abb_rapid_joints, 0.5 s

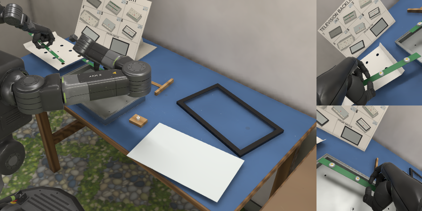R joints 95 45 -91 123 -130 83 -84, 488 -127 87, 4 13 -99, 98 -22 1, 2, tips 18 34 106, 19 57 107, 6 44 66, -10 42 59, -21 41 53. L joints 96 61 -86 122 62 -69 53, 488 214 106, 0 0 -100, -98 22 0, 2, tips 18 -34 106, 19 -58 108, 6 -44 66, -10 -41 59, -21 -41 54. Torso joints 215. Base. Camera -518 -1013 971, 66 41 -63, 52 -85 0
T_ROB_R: MoveAbsJ [95.2,45.3,-90.5,123.1,-130.1,83.1,-84.3], vmax, fine, tool0;
T_ROB_R: g_MoveTo 1.8;
T_ROB_R: Set_thumb [17.9,33.8,106.0];
T_ROB_R: Set_index [18.6,57.5,107.3];
T_ROB_R: Set_middle [6.2,43.6,66.3];
T_ROB_R: Set_ring [-10.3,41.8,59.0];
T_ROB_R: Set_little [-21.3,41.0,53.5];
T_ROB_L: MoveAbsJ [95.6,60.7,-85.8,121.5,62.1,-69.2,53.0], vmax, fine, tool0;
T_ROB_L: g_MoveTo 1.8;
T_ROB_L: Set_thumb [18.0,-33.9,106.3];
T_ROB_L: Set_index [18.5,-57.7,108.2];
T_ROB_L: Set_middle [6.3,-43.6,66.4];
T_ROB_L: Set_ring [-10.2,-41.4,59.2];
T_ROB_L: Set_little [-21.4,-40.9,53.6];
Set_torso [214.7];
Set_base [0.0,0.0,0.0];

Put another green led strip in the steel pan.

T_ROB_R: MoveAbsJ [95.2,44.9,-90.5,122.9,-130.0,83.3,-84.2], vmax, fine, tool0;
T_ROB_R: g_MoveTo 0.0;
T_ROB_R: Set_thumb [17.8,35.5,104.5];
T_ROB_R: Set_index [19.2,54.2,105.5];
T_ROB_R: Set_middle [6.2,43.6,66.2];
T_ROB_R: Set_ring [-10.5,42.0,58.7];
T_ROB_R: Set_little [-20.9,41.0,53.4];
T_ROB_L: MoveAbsJ [95.6,61.0,-85.8,121.4,62.2,-68.9,52.7], vmax, fine, tool0;
T_ROB_L: g_MoveTo 0.0;
T_ROB_L: Set_thumb [18.8,-37.7,104.5];
T_ROB_L: Set_index [19.0,-54.6,106.7];
T_ROB_L: Set_middle [6.3,-43.6,66.9];
T_ROB_L: Set_ring [-10.4,-41.7,58.9];
T_ROB_L: Set_little [-20.9,-40.1,54.0];
Set_base [-0.2,0.2,0.0];
